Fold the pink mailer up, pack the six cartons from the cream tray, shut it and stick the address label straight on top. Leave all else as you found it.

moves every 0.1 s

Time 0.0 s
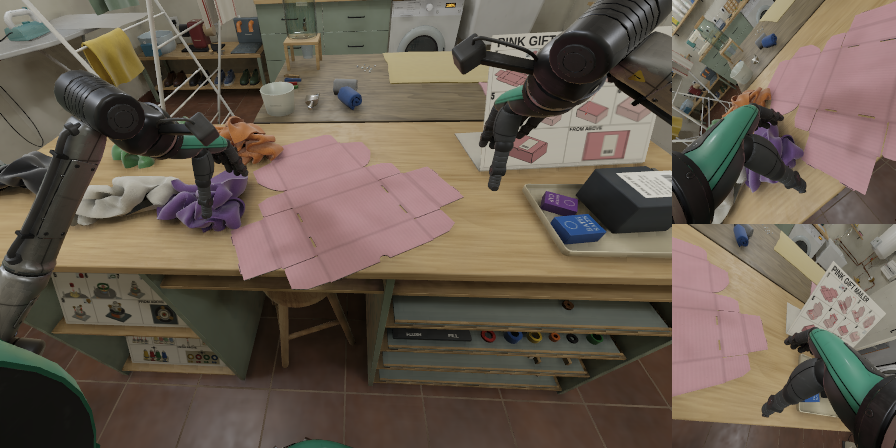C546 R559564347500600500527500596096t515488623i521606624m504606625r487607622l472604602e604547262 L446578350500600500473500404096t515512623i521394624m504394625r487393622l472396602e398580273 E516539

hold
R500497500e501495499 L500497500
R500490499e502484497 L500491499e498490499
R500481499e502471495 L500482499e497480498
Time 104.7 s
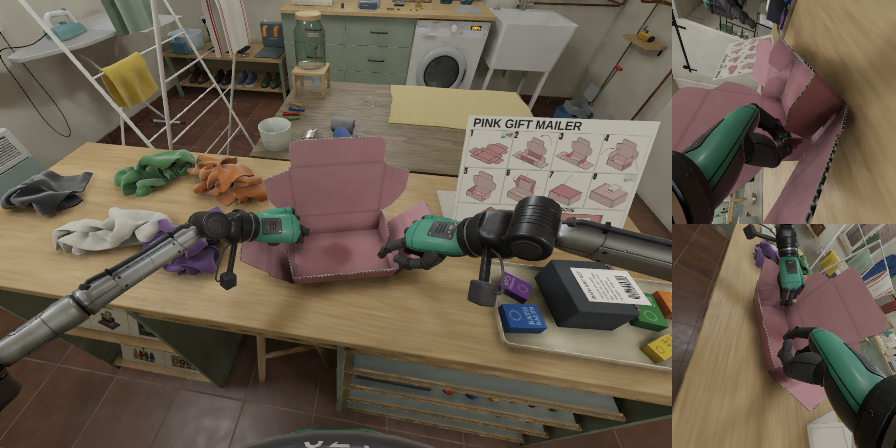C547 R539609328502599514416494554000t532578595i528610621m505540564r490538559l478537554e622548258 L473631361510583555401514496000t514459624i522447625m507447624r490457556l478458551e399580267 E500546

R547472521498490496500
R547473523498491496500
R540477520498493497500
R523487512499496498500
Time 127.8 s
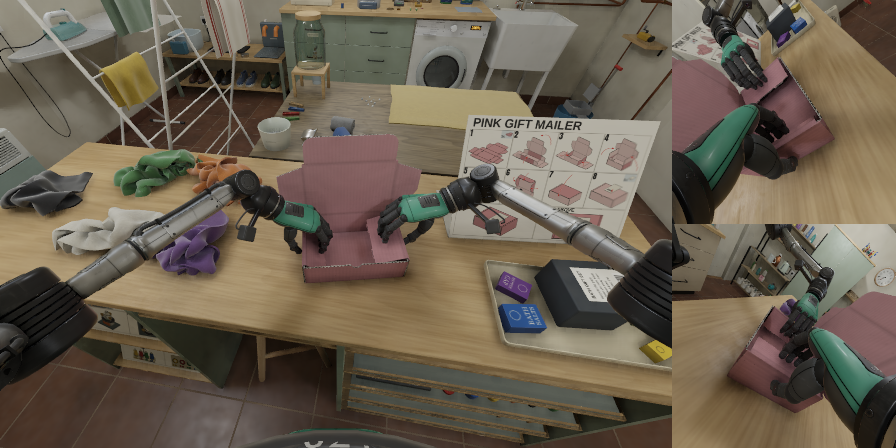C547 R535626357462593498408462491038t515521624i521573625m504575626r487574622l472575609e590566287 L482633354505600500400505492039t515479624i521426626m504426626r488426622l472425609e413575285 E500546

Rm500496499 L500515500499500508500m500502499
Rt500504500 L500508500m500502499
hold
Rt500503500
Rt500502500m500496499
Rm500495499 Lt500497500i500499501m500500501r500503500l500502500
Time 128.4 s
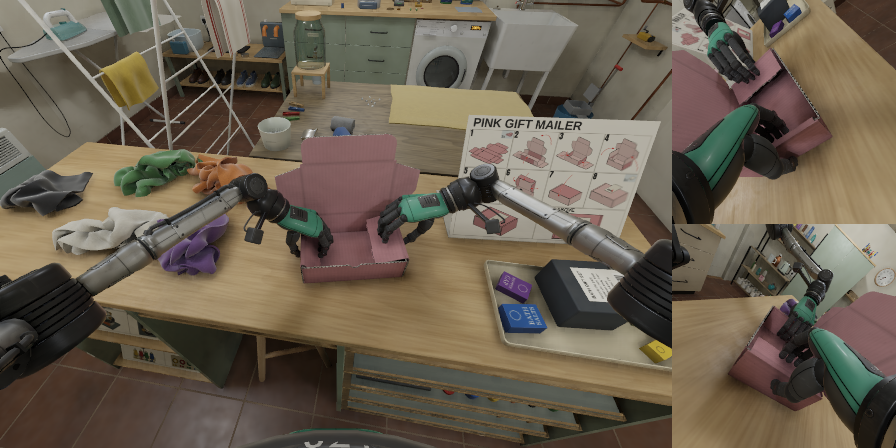C547 R535626357462593498408462491037t515522624i521573625m504574625r487574622l472575609e590566287 L482636354500600500400500492037t515479624i521427625m504427625r488426622l472425609e415575286 E500546

L499500501t500495500r500506500l500504500
L498501501t500495500l500504500
Rt500501500 Lt500494499i500504499m500503499r500502499l500503500
L498501501t501480494i499512497m500508497r500504499
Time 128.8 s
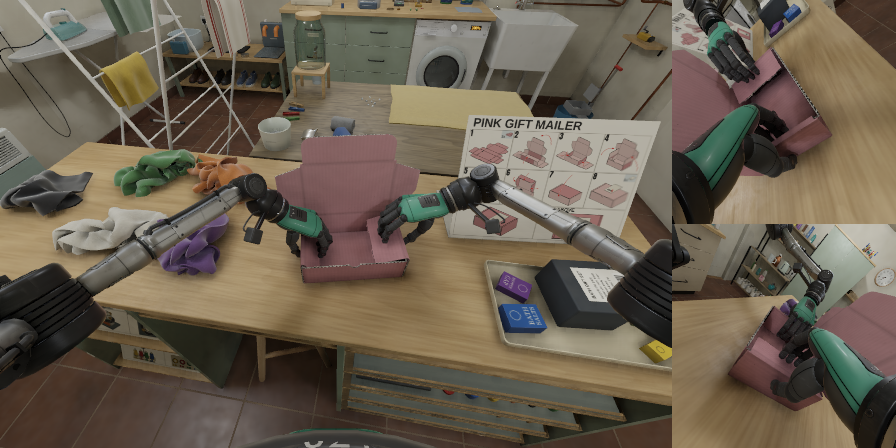C547 R535626357462593498408462491037t515522625i521573625m504574625r487574622l472575609e591566287 L482636355500600500400500492034t515476625i521426626m504427626r488429622l472429609e415575286 E500546

L498501502t503466487i499519495m500511496r500506498
Lt504464485i499519495m500511497
L500500501t504469486i500518495m500511497r500505499l500502500
Rt500502499 L499500501t504469486i500519494l500504500
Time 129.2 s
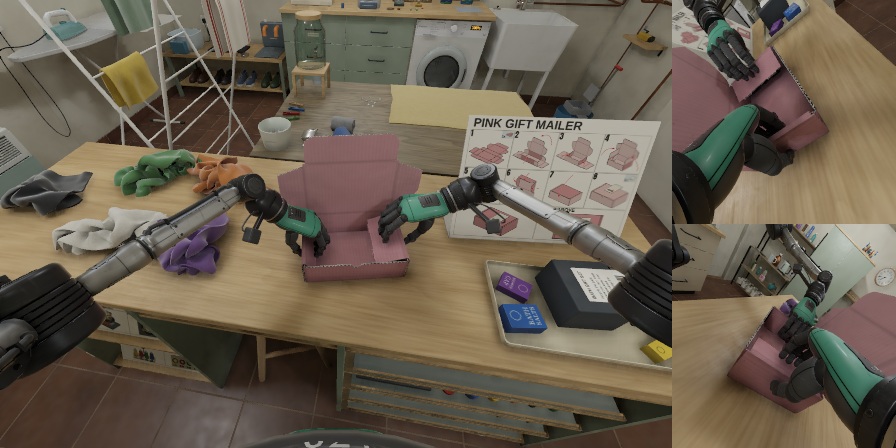C547 R535626357462593498408462491037t515520625i521573625m504572625r487574622l472575609e591566287 L481637355500600500400500492018t515466622i521434624m504433624r487433621l472430609e415575286 E500546

Lt504469486i500519494m501511497l500505500
Rm500497499 L500500501t503470486i499517494m501510497r501504499l501505500
Rm499499500 L501500501i499515495m500507499l501504500
L501500501t503475487i499515494m500507498r500502500l500504500
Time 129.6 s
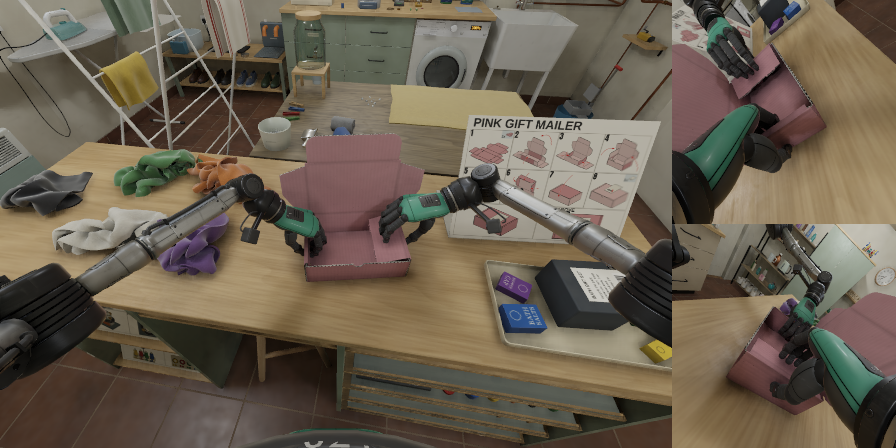C547 R535626357463593498408463491039t515518624i521573625m504571625r487574622l472575609e591566287 L480637355500600500400500492004t516459621i521440623m504439623r488438620l473436609e415575286 E500546

Rt500505500 L500499501t503474487i499516494m500508497
Rt500506500m500499500 L499500501i499517494m500509497r500502500l500503500
Rm501500500 L499500502
Rm501500500 L499501502
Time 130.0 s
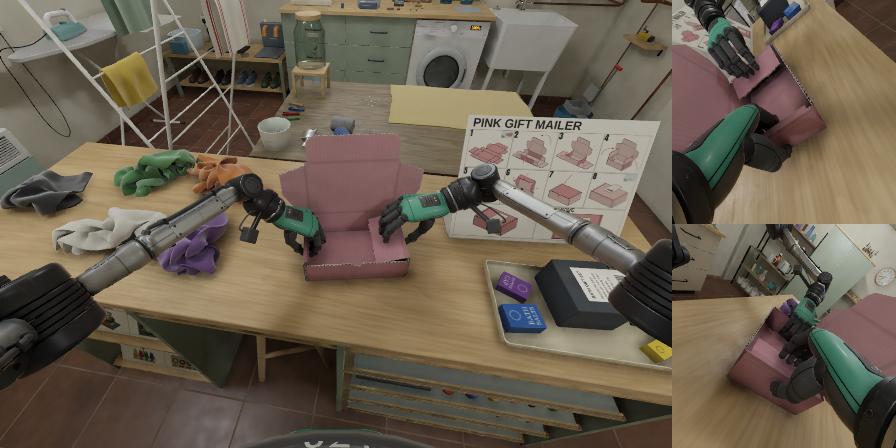C547 R535626357463593498408463491038t515520625i521573625m503572625r487574622l472575609e591566287 L480637356500600500400500492003t515459621i520441624m503440624r488439620l472439610e415575286 E500546

Rm501500500 L498501501t504472486i500518493m501510496r500503499l501503499
Rt501505499 L498501501
L498502501
L498502501
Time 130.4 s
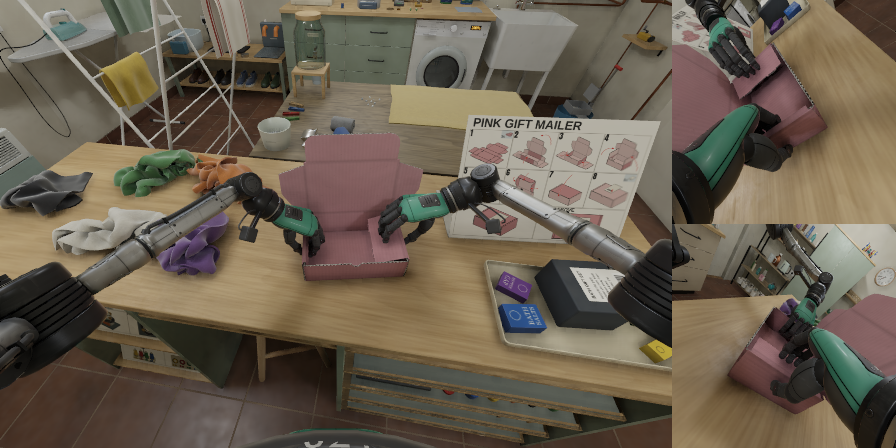C547 R535626357462593498408462491037t515521624i521573625m504573625r487574622l472575609e590566287 L479637356500600500400500492003t516459622i523441624m504441624r488439620l473440609e415575286 E500546

hold
L498502501
Rm500499500
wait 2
R501501502500502495500t500504500 Lt502472486i497516493m501511495r500503499l499502500
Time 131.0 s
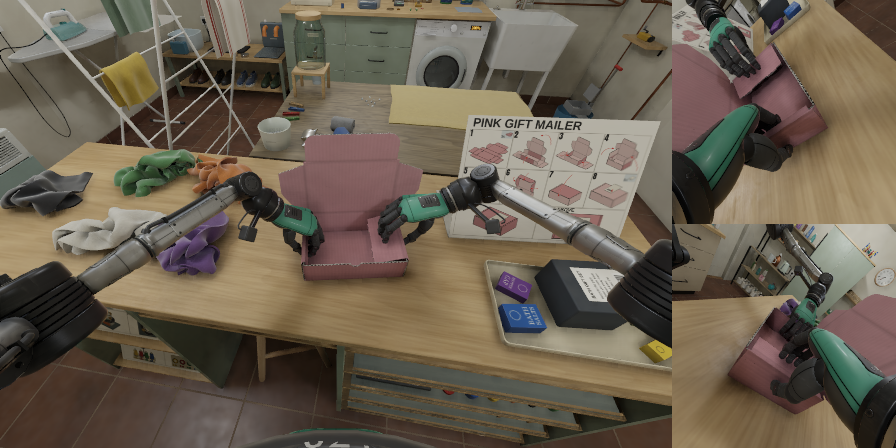C547 R535626357462593498408462491037t515521624i521573625m504573625r487574622l472575609e590566287 L479637356500600500400500492003t516459622i523442624m504441624r488439620l473440609e416575286 E500546

R503502504499505489500
R503506504500504485500t500503500m500498500
R502510502501502483500
R500513501501500483500t500497500
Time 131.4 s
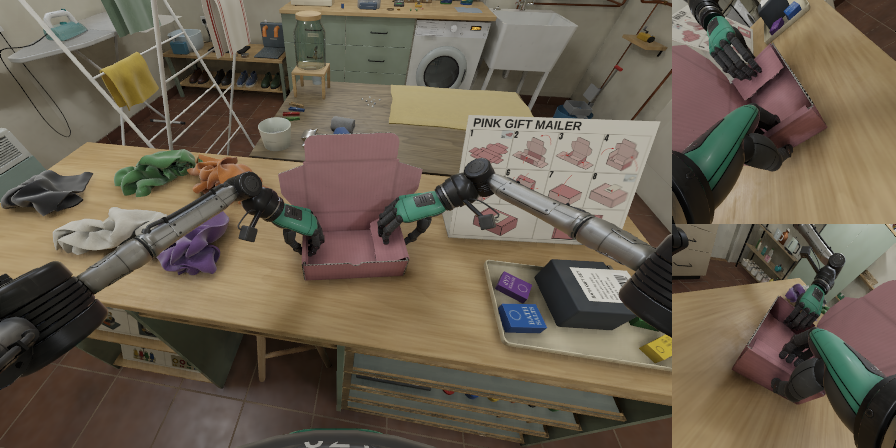C547 R536628358479598499402479495034t515524624i521573625m504574625r487574622l472575609e592564288 L479637357500600500400500492003t516459622i522441624m505441624r488440620l472440610e416575286 E500546

R499514501501500484500e498489506
R498516500500500487500t500497500e495493507
R499516500500500490500m500498500 Le498497501
R500512500500500494500t500499500
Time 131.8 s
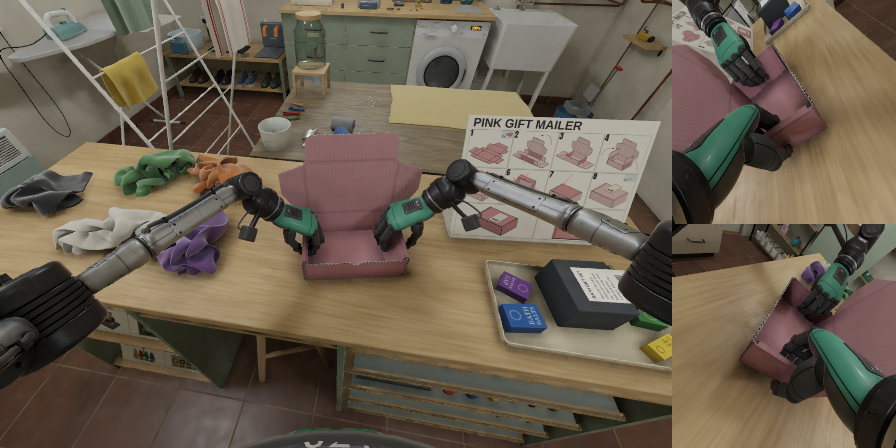C547 R536634358497600499400497495037t515521624i521574625m504573625r487574622l472575609e591561290 L479637356500600500400500493003t516459622i522441624m505441624r488440620l472440610e416575287 E500546

Ri500499500
Lt502473486m500512494r501504499
R500501500
hold
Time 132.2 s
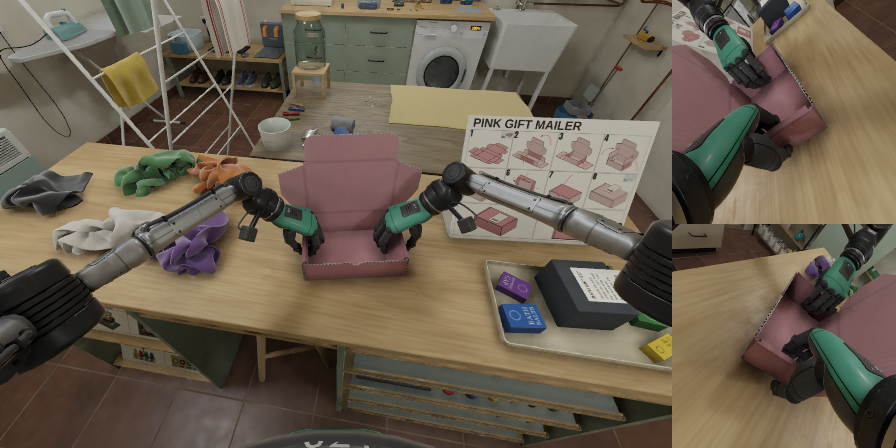C547 R536636358499600500400499495037t515521624i521573625m504573625r487574622l472575609e590561290 L479637356500600500400500493003t516459622i522441624m505441624r488440620l472440610e415574287 E500546

R500501501t500505500i500501500m500499500r500494500l500495500
hold
R501501502r500494500l500495500
R501501502t500504500r500500499l500495500 Lt502474487l501502499
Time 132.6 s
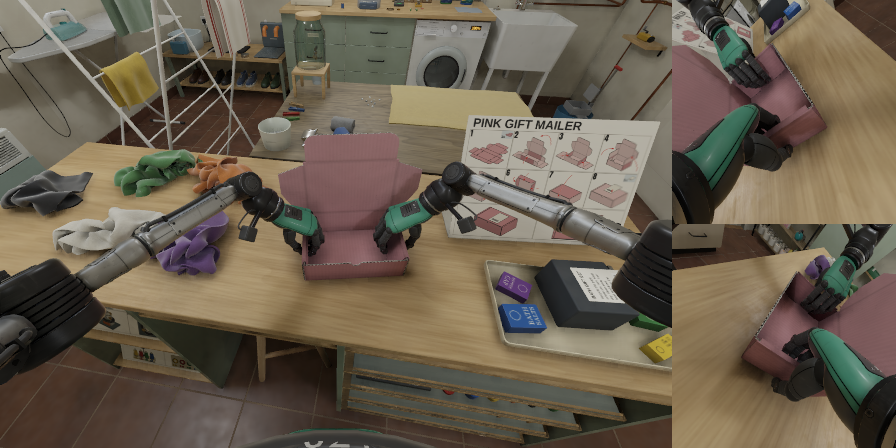C547 R537636358499600500400499495033t515525624i521574625m504572625r487570622l472570609e590561290 L479637356500600500400500493003t516459622i522441624m505441624r488440620l472440610e415574287 E500546

R501501502r500500499l500495500
R501501502t500503500l500495500
R501501502t500503500l500495500
R501501502t500503500l501500500
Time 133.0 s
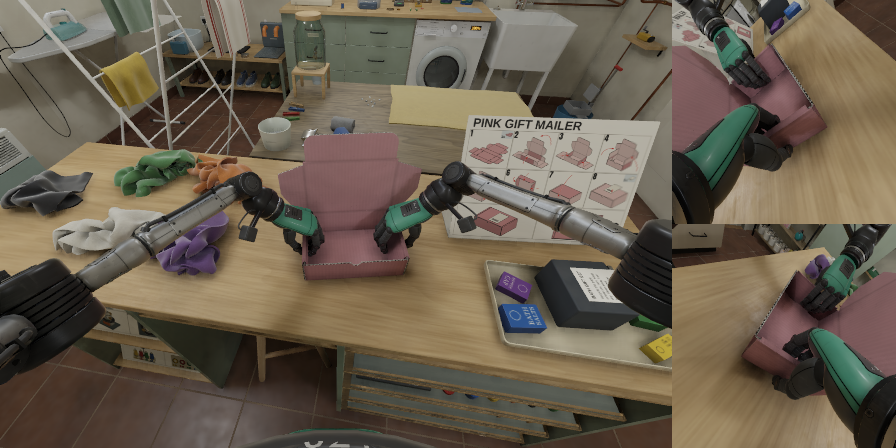C547 R537636359499600500400499495029t515529624i521574625m504572625r487571622l472565609e589562291 L479637357500600500400500493003t516459622i522441624m505441624r488440620l473440609e415574287 E500546

R501501502t500503500 Li498515494m500512493r500504498
R502501503t500503500l500501500
Rt500503500
R502501502t500503500
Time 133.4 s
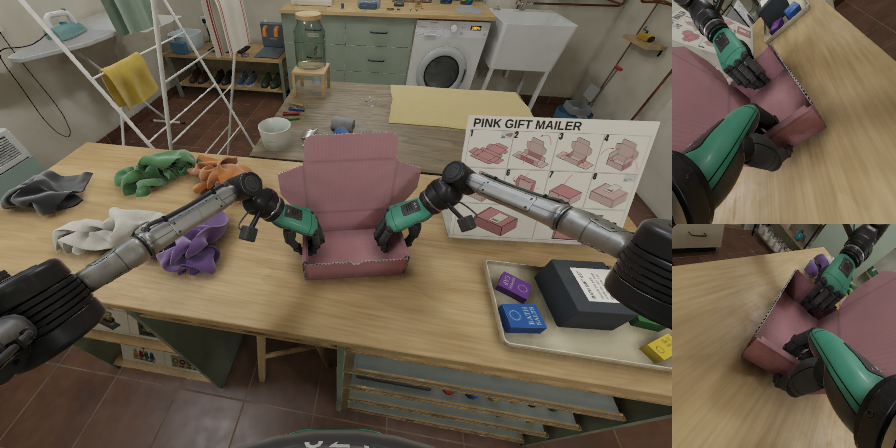C547 R537636360499600500400499495026t515532624i521574625m504573626r487571622l473567609e588562291 L479637356500600500400500493003t516459622i520441624m505441623r488440620l473440609e415574287 E500546

R502501502t500503500
R502502502t500506498i500496500m500497499l500503500
R502502502500500499500t502520492i500488498m500492498r500497499 Lt502475488m500513493l500501500
R502502502t504532484i500481495m500488496r500494499l500501500
